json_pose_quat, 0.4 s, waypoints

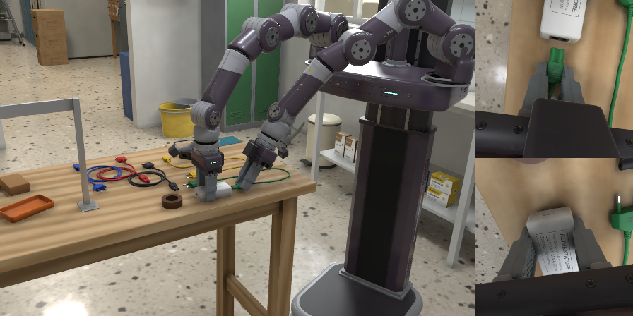R 570 -252 16, 0 0 -100, -41 -91 1, 44. L 464 -205 21, 48 -22 -85, -41 -91 0, 19. Base. Camera 1466 555 595, -73 -57 -37, -62 78 2
{"right": {"position": [0.570, -0.252, 0.016], "rotation": [0.002, 0.978, -0.209, -0.002], "gripper": 0.044}, "left": {"position": [0.464, -0.205, 0.021], "rotation": [0.058, 0.940, -0.204, 0.267], "gripper": 0.019}, "base": [0.000, 0.000, 0.000]}

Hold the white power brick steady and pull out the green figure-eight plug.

{"right": {"rotation": [0.003, 0.978, -0.209, 0.002], "gripper": 0.060}, "left": {"position": [0.465, -0.205, 0.021], "gripper": 0.000}}
